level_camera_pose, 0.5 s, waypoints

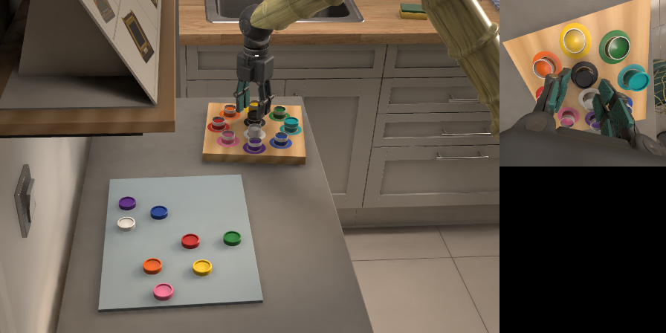R 39 895 1586, 0 100 0, 85 0 -53, 50. Camera 1833, 2 56 83, 100 -3 0
R510724647500600500585500447050

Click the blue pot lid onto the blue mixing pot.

R485720603500600501567500426050
